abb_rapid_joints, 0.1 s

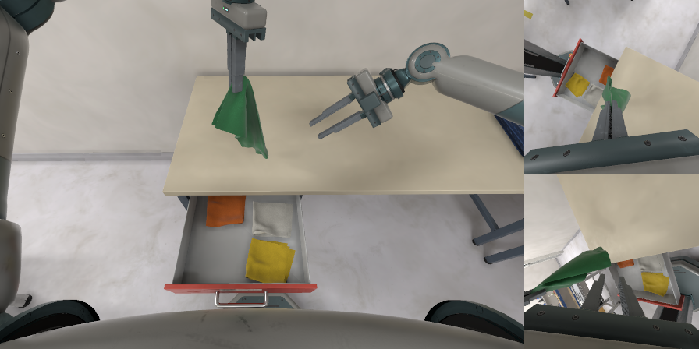R joints 79 56 -81 107 117 -57 -109, 578 -157 1088, 1 72 -69, -50 -60 -63, 32. L joints 107 18 -93 87 108 -101 15, 603 62 1204, -8 12 -99, 82 57 0, 3. Torso joints 796. Base. Head 0 55. Camera 129 -2 1510, 57 0 -82, 0 -100 0
T_ROB_R: MoveAbsJ [78.8,56.5,-81.0,107.0,116.9,-57.3,-109.4], vmax, fine, tool0;
T_ROB_R: g_MoveTo 32.4;
T_ROB_L: MoveAbsJ [107.3,17.5,-92.9,86.9,108.3,-101.0,14.5], vmax, fine, tool0;
T_ROB_L: g_MoveTo 2.9;
Set_torso [795.6];
Set_base [0.0,0.0,0.0];
Set_head [0.0,55.0];

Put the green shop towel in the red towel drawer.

T_ROB_R: MoveAbsJ [78.0,58.5,-80.2,106.2,120.8,-57.3,-107.5], vmax, fine, tool0;
T_ROB_L: MoveAbsJ [108.5,16.4,-95.6,83.5,111.9,-100.9,24.8], vmax, fine, tool0;
T_ROB_L: g_MoveTo 0.2;
